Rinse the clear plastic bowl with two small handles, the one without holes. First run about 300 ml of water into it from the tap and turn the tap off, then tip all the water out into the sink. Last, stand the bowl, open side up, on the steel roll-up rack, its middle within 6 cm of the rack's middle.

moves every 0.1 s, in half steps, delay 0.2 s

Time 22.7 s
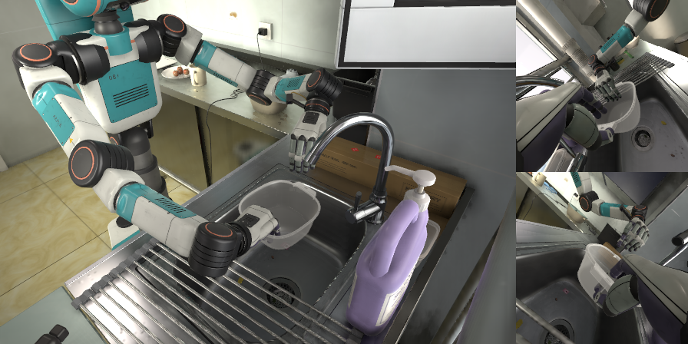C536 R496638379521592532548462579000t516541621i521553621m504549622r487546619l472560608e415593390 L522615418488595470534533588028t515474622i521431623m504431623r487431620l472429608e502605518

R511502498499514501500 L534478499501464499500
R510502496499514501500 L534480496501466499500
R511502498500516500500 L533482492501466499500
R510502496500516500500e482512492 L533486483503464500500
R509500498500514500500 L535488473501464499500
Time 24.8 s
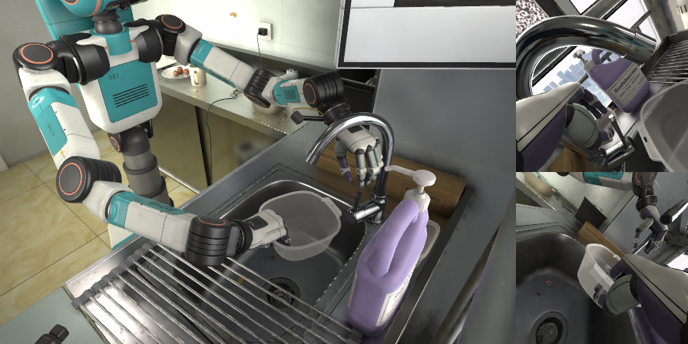C536 R503640377527593523571464561000t516541621i521553621m504549622r487546619l473559607e406601388 L551611393514595474454530584028t515474622i521431623m504431623r487431620l472429608e501597497

R499498501500500503500 L491518514494498497500i500502500
L478504539488498492500
R500498503 L472508555482500489500
R499500501499500501500 L469518558479500489500
L469530552478500488500i500504499
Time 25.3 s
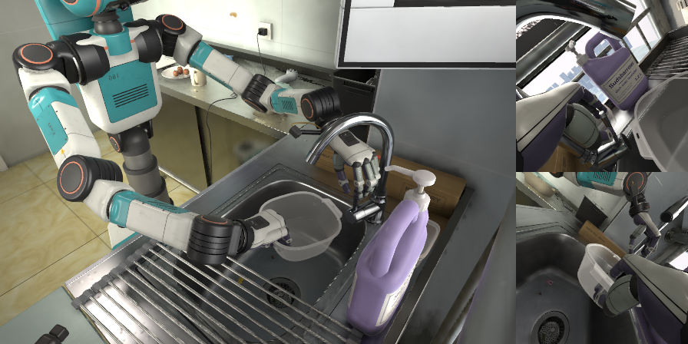C536 R503640377525594523572466561000t516541621i521553621m504549622r487546619l473559607e407600388 L550617394517594470455534582029t515474622i521429623m504431623r487431620l472429608e499603500

Rt500537476m501487492 L474534546478500488500
R500498500501500499500 L483522529i499504499
L494508511
hold
L501500501500500500500
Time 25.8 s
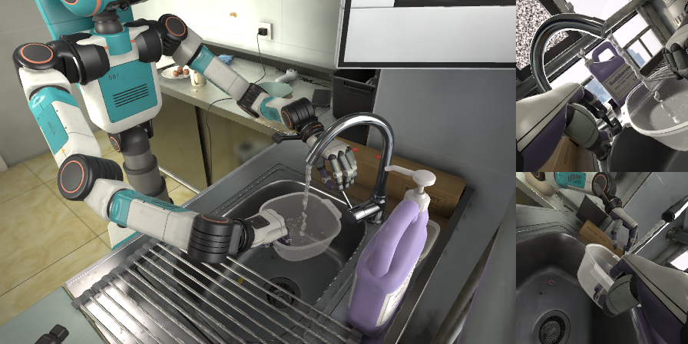C536 R503640377524594523572467561000t515541621i521553621m505549622r487546619l473559607e407600388 L544623405526585454459553574028t515474622i521430623m504431623r487431620l472429608e494617519

R499498501500500497500 Li500503500
hold
hold
hold
R500498500501500499500
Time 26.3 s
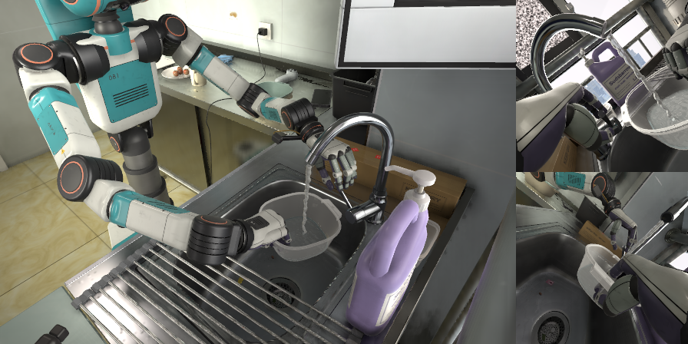C536 R503640377525594523571466561000t515541621i521553621m505549622r487546619l473559607e407601388 L544623405526585454459553574028t515474622i521431623m504431623r487431620l472429608e494617520

hold
hold
R499496501500500497500
hold
hold
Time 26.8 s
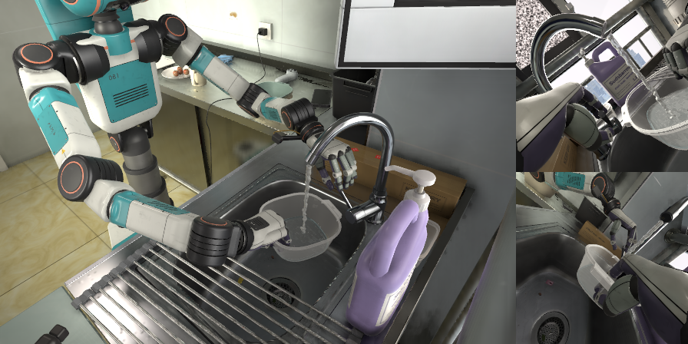C536 R503640377526594524571465561000t515541621i521553621m505549622r487546619l473559607e407601388 L544623405526585454459553574028t515474622i521431623m504431623r487431620l472429608e494617520

R500498500501500499500
hold
hold
hold
R499496501500500497500
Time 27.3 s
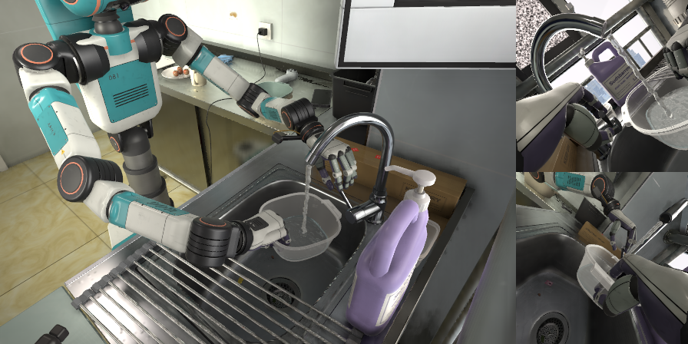C536 R503640377526593524571464561000t515541621i521553621m505549622r487546619l473559607e407601388 L544623405526585454459553574028t515474622i521431623m504431623r487431620l472429608e494617520

hold
Li500503499
R500498500501500499500
hold
R500496500503500497500 Li500502500
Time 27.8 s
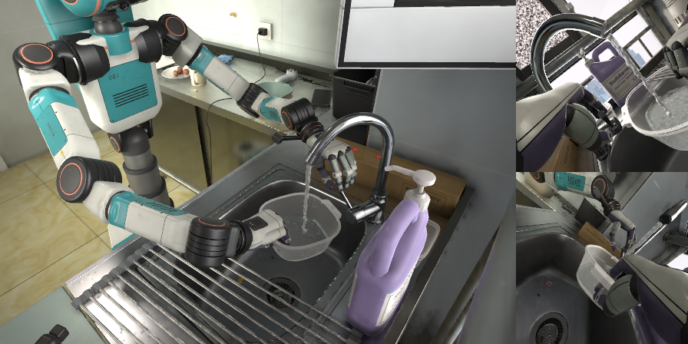C536 R503640377527593524571464561000t515541621i521553621m505549622r487546619l473559607e406601388 L544623405526585454459553574028t515474622i521431623m504431623r487431620l472429608e494617520

hold
R499498501500500497500
hold
Rt499537475i498474486
hold
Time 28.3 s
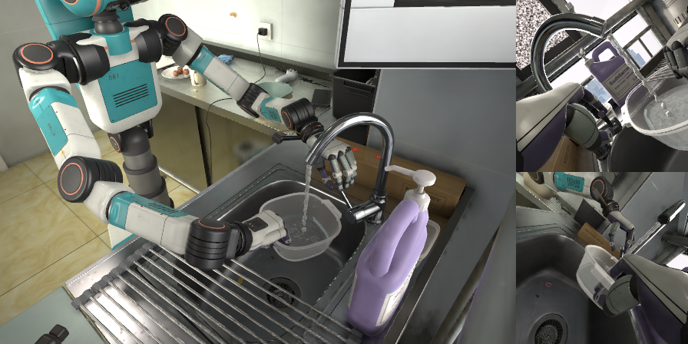C536 R503640377528593525570462560000t515540621i521553621m505549622r487546619l473559607e406601389 L544623405526585454459553574028t515474622i521432623m504431623r487431620l472429608e494617520

hold
R500496500502500496500 Li500501500
L501496499
L511480479504500502500
R499496501 L523466457510500505500
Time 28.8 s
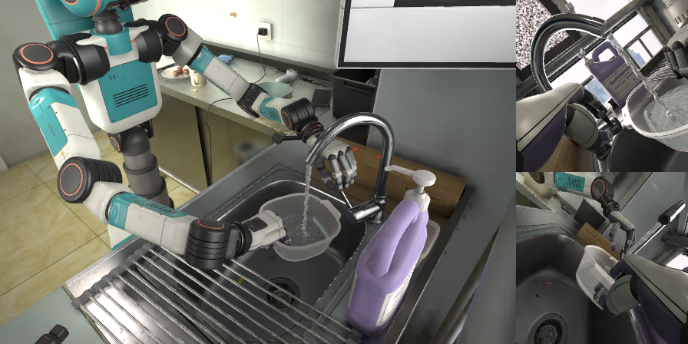C536 R503640377529592525570462560000t515540621i521553621m505549622r487547619l473559607e406602389 L544623405526585454459553574028t515474622i521432623m504431623r487431620l472429608e494617520

L529466443517500509500i500499500
L531476442522500512500
R499498501503500497500 L529488446522500512500
L525496453518500511500t501496499
L516500467512500508500
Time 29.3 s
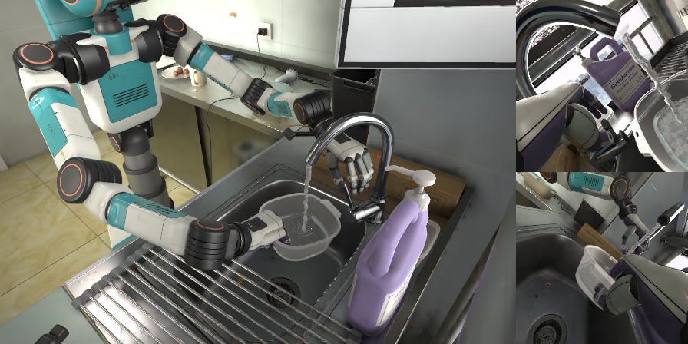C536 R503640377529592525570461560000t515540621i521553621m505549622r487547619l473559607e406602389 L550618395520591465456541580030t515477623i521432623m504431623r487431620l472429608e499606503

L508502482t501495498
L505500493501500499500
hold
Lt500495499
hold
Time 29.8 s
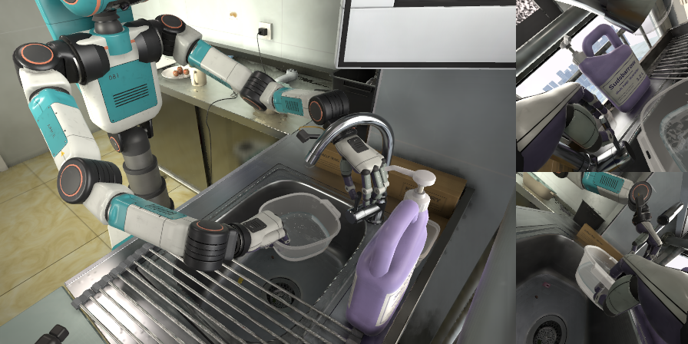C536 R503640377530592526570461560000t515540621i521553620m505549622r487547619l473559607e406602389 L554618387514596474454529584030t515476622i521431623m504431623r487431620l472429608e499596490

Lt500494499
L500498500
Lt500493499
R499494499
hold
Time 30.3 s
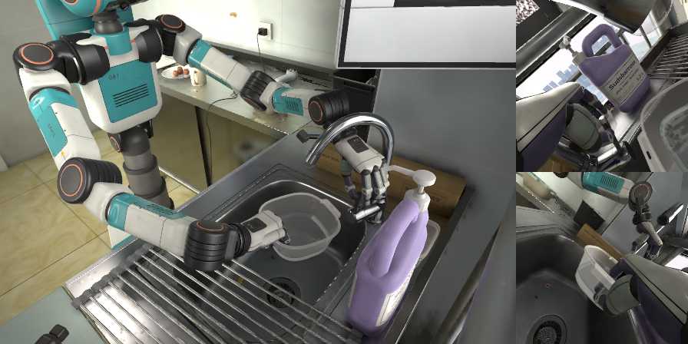C536 R503640377530592526570461560000t515540621i521553620m505549622r487547619l473559607e406602389 L554618387514596475454529584030t515476622i521431623m504431623r487431620l472429608e499596490

Lt501492499
hold
hold
R491490514507506510500 L498488504
R482482525513510520500 L495478510t501492499
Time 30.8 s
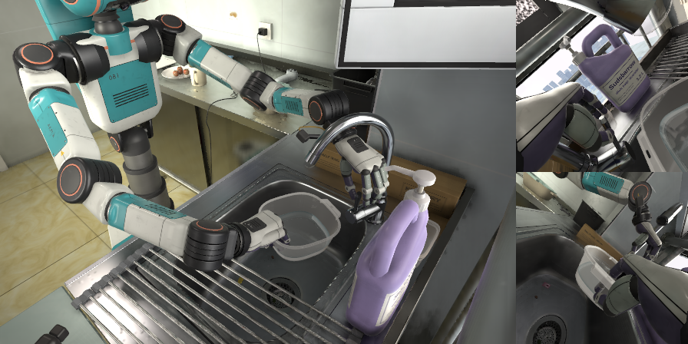C536 R503640377530592526570460560000t515540621i521553620m505549622r487547619l473559607e406602389 L554618387514596475454529584029t515475622i521431623m504431623r487431620l472429608e499596490

R479478530516512526500 L494468514
R479476530517514528500 L494466514t500497499e512490516
R480476532520514528500 L494466514t499504500
R482474530521514526500 L494470517t499506501
R484472530521514526500 L486474532
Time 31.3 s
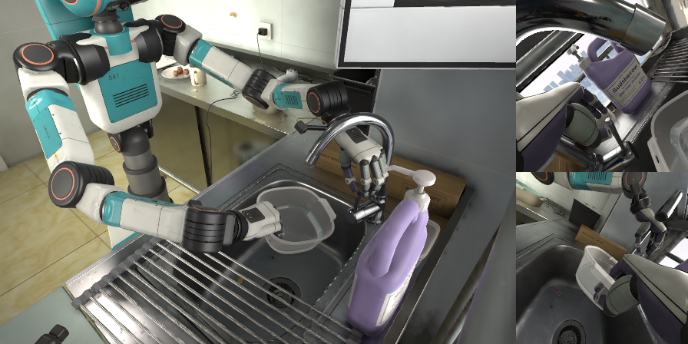C536 R499636383514593534582470549000t515540621i521553621m505549622r487547619l473559607e401604387 L553612389515596474454530584022t516468621i521431623m504431623r487431620l472429608e501595493

R485474528521514526500 L479480554500498500500
R486476526523514525500 L477480573497496500500
R488476525523514525500 L476478584497494500500
R489478524523514525500e496494496 L479476590496490498500
R492478524524514524500t499537475i498473485r502497499e496496496 L482474590497488497500
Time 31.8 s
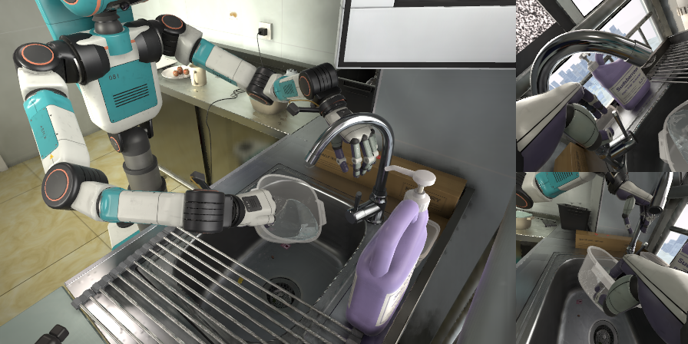C536 R493629392494584554594487530000t515541621i521554621m505548622r488544618l473559607e399603385 L548605403516595473453531582027t515473622i521431623m504431623r487431620l472429608e504600510

R493478520525514521500e499500499 L482476587497490497500
R495480518525514521500e500502500 L482478584496490498500
R496480517526514520500i498472485r499500500l500499500 L484480577496490498500
R497482514527514521500 L486482567499492499500
R500484508527514521500 L490484555499494499500
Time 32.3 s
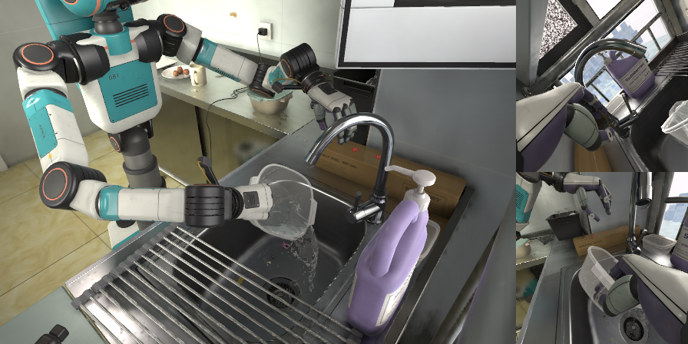C536 R491624398485569571598503518000t515540621i521554621m505548622r489545619l473559607e399603385 L544599425521594471446535576027t515473622i521431623m504431623r487431620l472429608e504602528

R501484507526514520500t499537476r501497498l500499500 L492488542497494500500
R501486507526514520500r502495498 L495494524
R501488504529514520500
R503490500530514518500r501497499l500498500
R504490499530514518500r500498499
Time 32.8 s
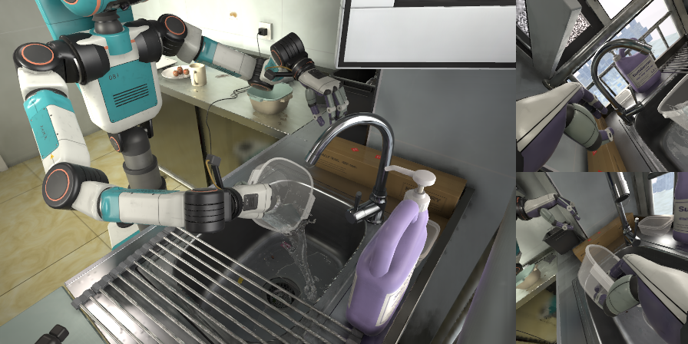C536 R491619402485545588598520507000t515541621i521553621m505549622r488546619l473558608e399604386 L542596438524593470442538572027t515473622i521431623m504431623r487431620l472429608e503602540

R504488499529514517500
R504490499529512517500l500498500
R504494499528512515500
R504496499523512514500
R501496499514506506500r501496498l500498500
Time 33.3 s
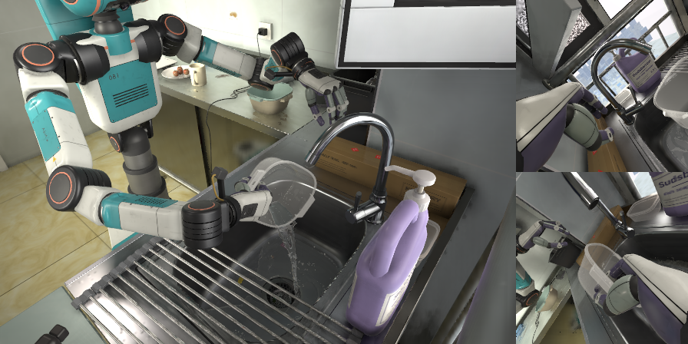C536 R493615402491515598594535503000t515540621i521553620m505549622r488547619l473555607e399606388 L542596438523593471442538572027t515473622i521431623m504431623r487431620l472429608e503602540

hold
R500500500500500500500
Rt500537475r500497499l500498500
hold
R499498501
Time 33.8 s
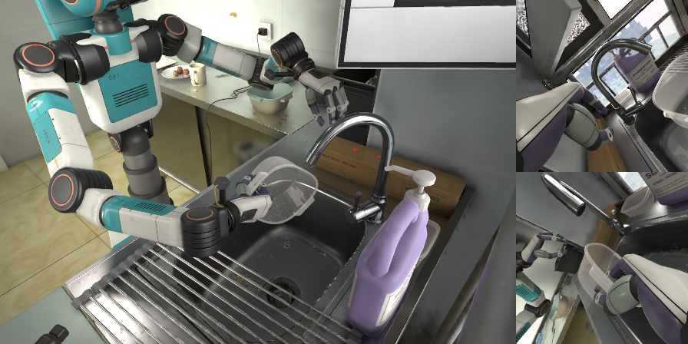C536 R494614402496503600591541502000t515540621i521553620m505549622r488547619l473553607e399608389 L542596438523593471442538572027t515473622i521431623m504431623r487431620l472429608e503602540

Rr501496498l501498499
hold
hold
hold
hold
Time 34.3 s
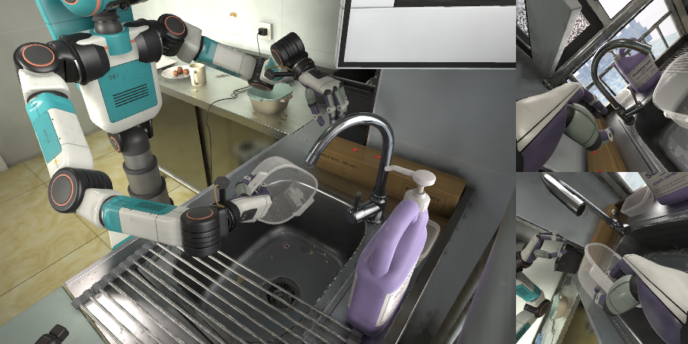C536 R494614402496504600591541502000t515540621i521553620m505549622r488546619l473550606e399608388 L542596438523593471442538572027t515473622i521431623m504431623r487431620l472429608e503602540

Rl500500501
hold
hold
hold
hold
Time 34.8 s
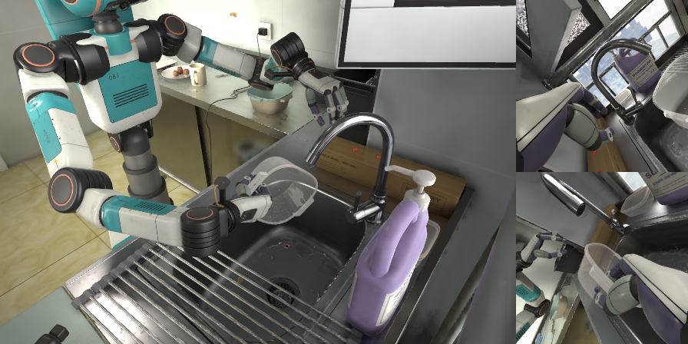C536 R494614402496504600591541502000t515540621i521553620m505549622r488546619l473550606e399608388 L542596438523593471442538572027t515473622i521431623m504431623r487431620l472429608e503602540

hold
hold
hold
hold
hold
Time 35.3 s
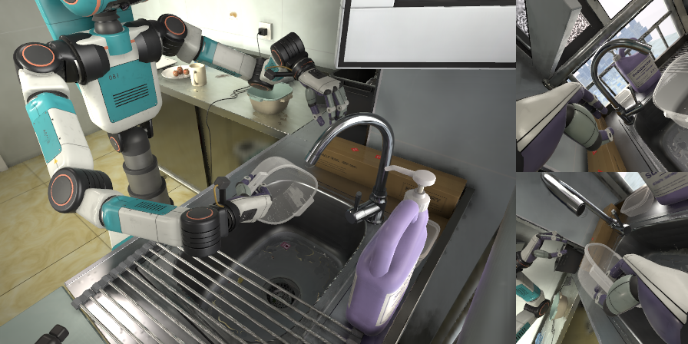C536 R494614402496504600591541502000t515540621i521553620m505549622r488546619l473550606e399608388 L542596438523593471442538572027t515473622i521431623m504431623r487431620l472429608e503602540

hold
hold
hold
hold
Rt501537475l500499500
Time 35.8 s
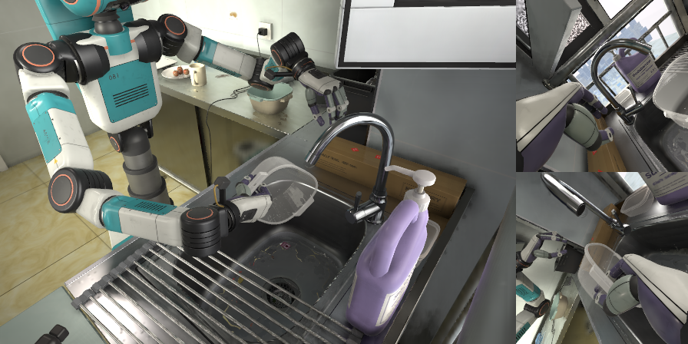C536 R494614402496504600591541502000t515540621i521553620m505549622r488546619l473550606e399608388 L542596438523593471442538572027t515473622i521431623m504431623r487431620l472429608e503602540

hold
R497498494494500497500
R492494485482498492500
R487492477474498489500
R487490474471498486500
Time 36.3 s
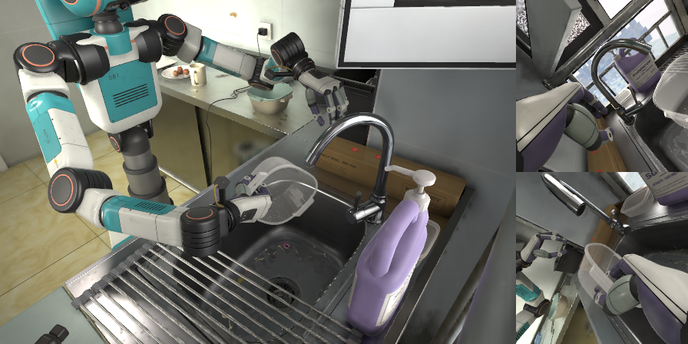C536 R494614401496505600592540502000t515540621i521553620m505549622r488546619l473550606e399608388 L542596438523593471442538572027t515473622i521431623m504431623r487431620l472429608e503602540

R489490473470498484500
R487490474468498483500e480480475
R486492472467496484500e477482478
R486492472468496486500e481484482
R486492475470498484500l501498499
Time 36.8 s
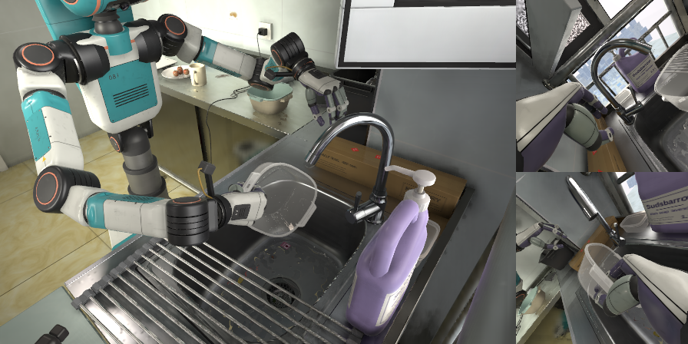C536 R490613394497533594596527494000t515540621i521553620m505549622r488546619l473550606e394604383 L542596438523593471442538572027t515473622i521431623m504431623r487431620l472429608e503602540

R486490475470498484500
R484492474468496486500
R484494471467496484500t502538475r501497499
R483496469468498483500l500500501
R477498466470498484500 L499498501
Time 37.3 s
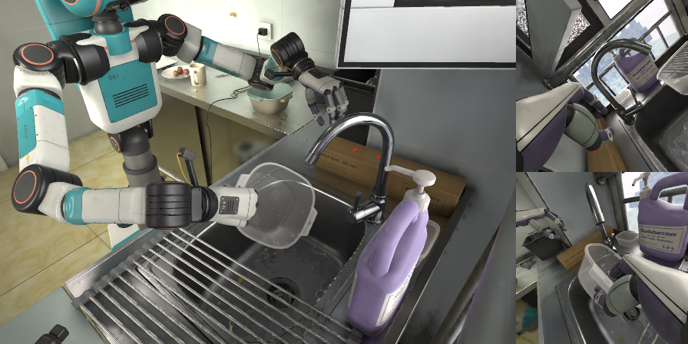C536 R486613386500561580599511491000t515540621i521553620m505549622r488546619l473549606e388600379 L542596438523593471442538572027t515473622i521431623m504431623r487431620l472429608e503602540

R472500463470498484500
R469504460470498484500
R467510455468496486500
R461514449468496486500
R455520441470498484500
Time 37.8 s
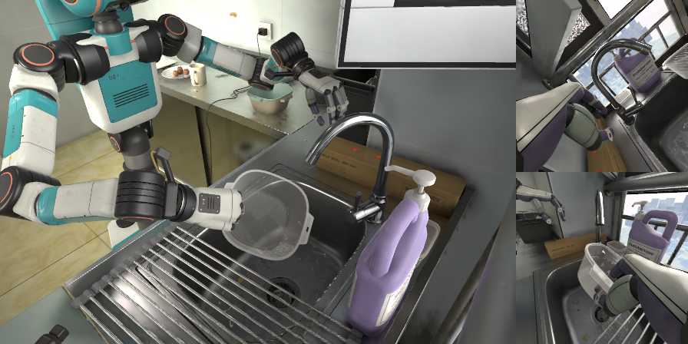C536 R480614375510581558600494492000t515540621i521553620m505549622r488546619l473550606e378599376 L542596438523593471442538572027t515473622i521431623m504431623r487431620l472429608e503602540

R446524435470498484500
R442530431468498486500
R441532429468498486500
R442534431470496484500
R445538434471496486500e446504506
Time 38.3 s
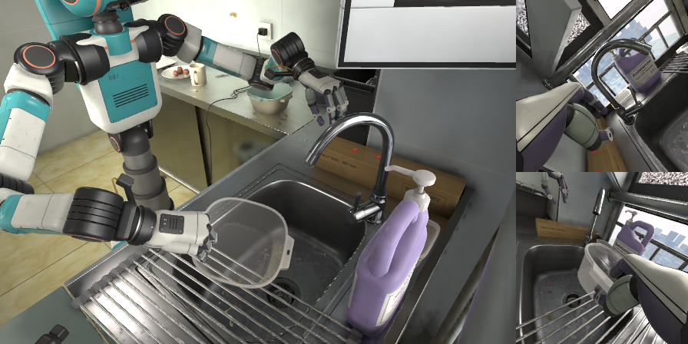C536 R468620358520593531598479499000t515540621i521553620m505549622r488546619l473550606e363601375 L542596438523593471442537572027t515473622i521431623m504431623r487431620l472429608e503602540

R456544448476498489500m500488493r500498498l501498499
R470548465482500492500
R482550481489500494500
R491542490493500495500
R497528497496500498500
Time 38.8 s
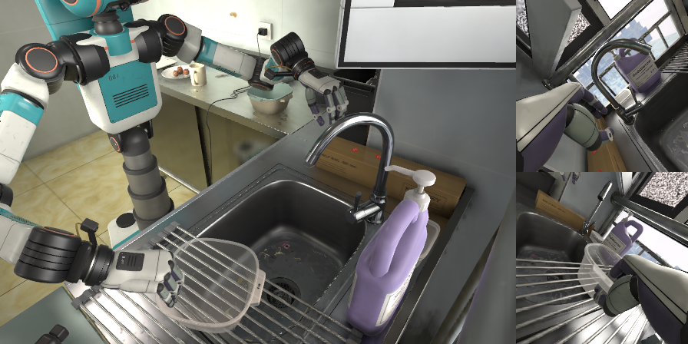C536 R455632341531595509595469508000t515540621i521553620m505549622r488547619l473549606e351603377 L542596438523593471442538572027t515473622i521431623m504431623r487431620l472429608e503602540

R499512501r501498499l500499500
hold
hold
Rt501530483i498479490m500491495r500499500
Rt500511495i500493497m500497498l500499500
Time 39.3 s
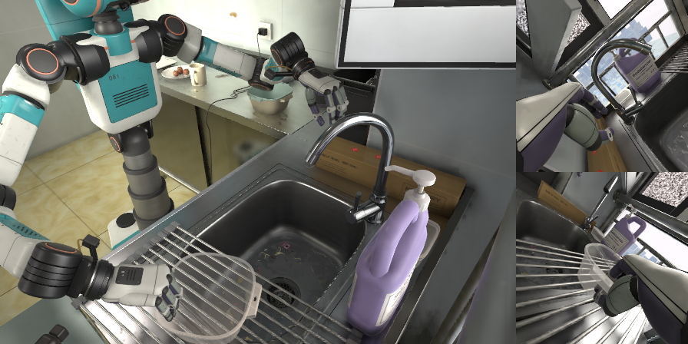C536 R454639340532595506594468509000t515540621i521553620m505549622r488547619l473550606e350606379 L542596438523593471442538572027t515473622i521431623m504431623r487431620l472429608e503602540

Rt500499500i500501500m500501500r499500500l500501500
Rr500501500
Rt499500500m500501500r500502500l499502501
Rt499500499i499500500l500502500
Rt499498499i500502501m500503500r500503500l500503501
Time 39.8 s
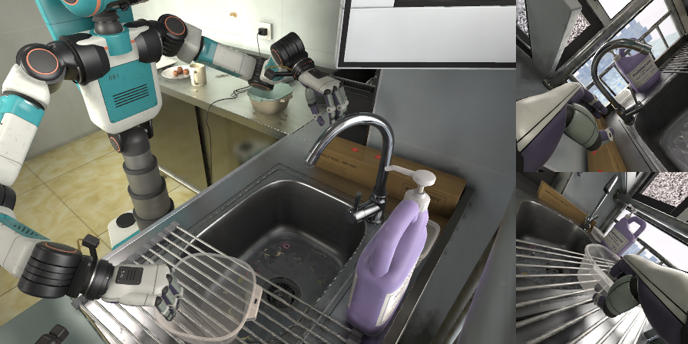C536 R454638340532595506594468509000t516538622i521555621m505550623r487548619l473550606e350606379 L542596438523593471442538572027t515473622i521431623m504431623r487431620l472429608e503602540

Rt499494500i500506502m500509500r500506499l500507501
Rt500491500i500510502m500512500r500514500l500512501
Rt500490501i500511501m500513500r500516501l499512501
Ri500508501m500511501r500510500l500510500
Ri500505500m499507500r500508500
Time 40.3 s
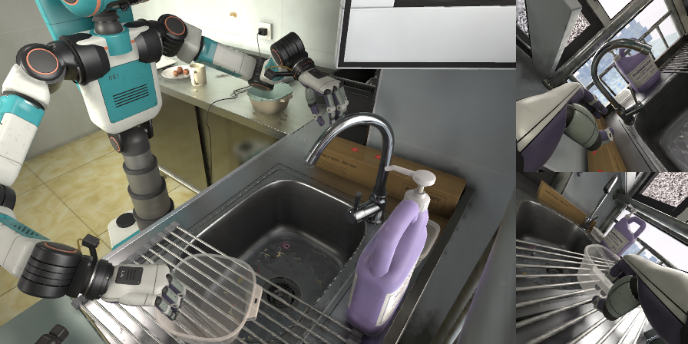C536 R454638340532595506594467509012t515532621i521561622m505558623r488555619l473558608e350606379 L542596438523593471442538572027t515473622i521431623m504431623r487431620l472429608e503602540

Rt500499500l500505500
Rl500504500
R497496500
R490478498t500497500i500503500m500503500r500504500l500505500
R482454498t500498500i500502500m500502500r500502500l500502500
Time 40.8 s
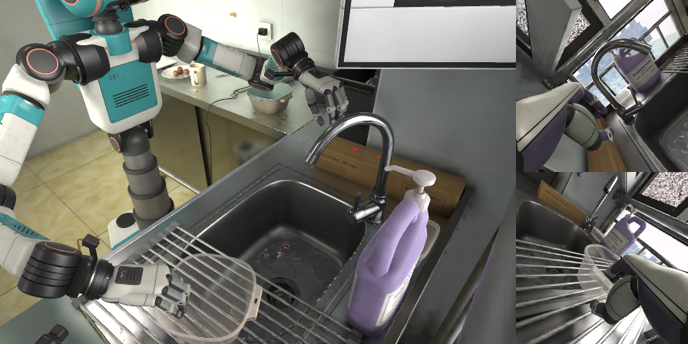C536 R454638340532595506594468509028t515526622i521569623m504569623r488569619l473570608e350606379 L542596438523593471442538572027t515473622i521431623m504431623r487431620l472429608e503602540

R472432496t500495500i500505500m500505500r500505500l499505499
R459422494t500498500i500501500m500501500r500502500l500501500
R441424492t500496500i500504500m500504500r500505500l500504499
R430434491t500498500i500501500m500501500r500501500l500501500
R428444492t500495500i500505500m500505500r500504500l500505499
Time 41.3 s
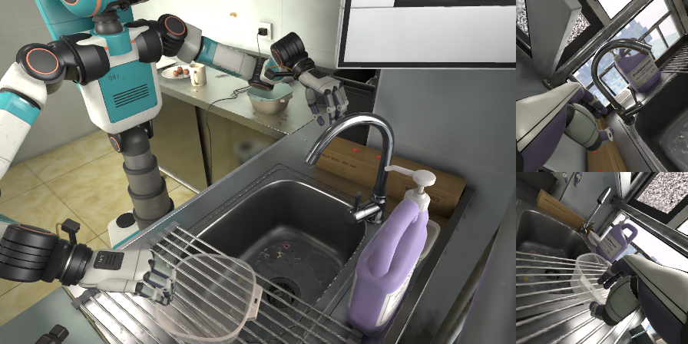C536 R447625339532595505594468509036t515522622i521573623m504573623r487573619l472575608e344600377 L542596438523593471442538572027t515473622i521431623m504431623r487431620l472429608e503602540

R437454493r500503500e450460502
R463474496e472474502
R489492499e492490500
R500500500
hold
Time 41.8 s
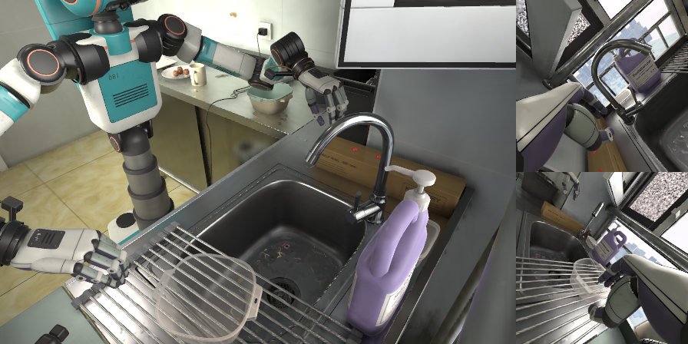C536 R431611337532594505594467509046t514517622i521578623m504578623r487578619l473580607e330590377 L542596438523593471442538572027t515473622i521431623m504431623r487431620l472429608e503601540

hold
hold
R500502500
R499502501
R499502501
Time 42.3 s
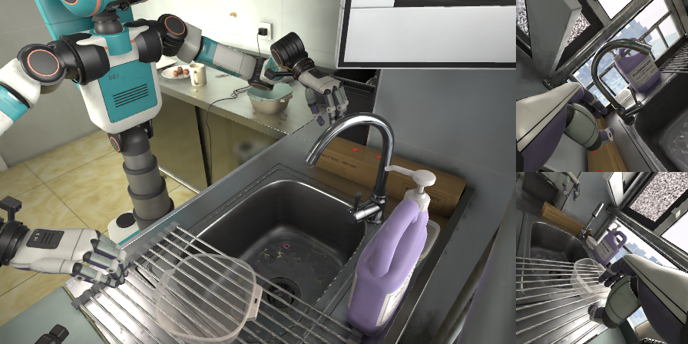C536 R431611337532595506594467509046t514517622i521578623m504578623r487578619l473580607e330590377 L542596438523593471442538572027t515473622i521431623m504431623r487431620l472429608e503602540

hold
hold
hold
hold
hold
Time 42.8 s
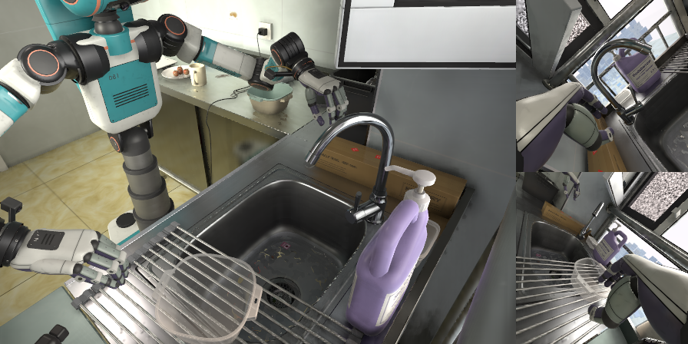C536 R431612337532595506594468509046t514517622i521578623m504578623r487578619l473580607e330590377 L542596438523593471442538572027t515473622i521431623m504431623r487431620l472429608e503602540

hold
hold
hold
hold
hold
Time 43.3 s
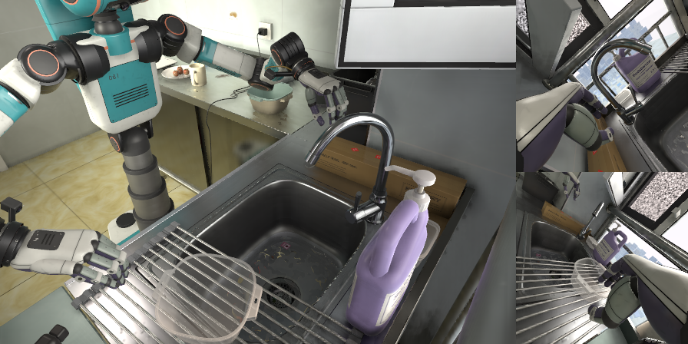C536 R431612337532595506594468509046t514517622i521578623m504578623r487578619l473580607e330590377 L542596438523593471442538572027t515473622i521431623m504431623r487431620l472429608e503602540

hold
hold
hold
hold
hold
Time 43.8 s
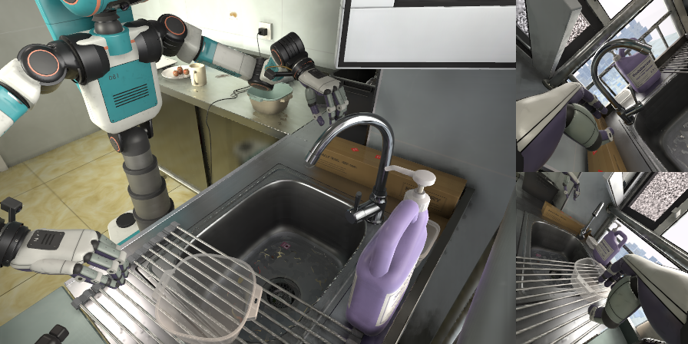C536 R431612337532595506594467509046t514517622i521578623m504578623r487578619l473580607e330590377 L542596438523593471442538572027t515473622i521431623m504431623r487431620l472429608e503602540

done
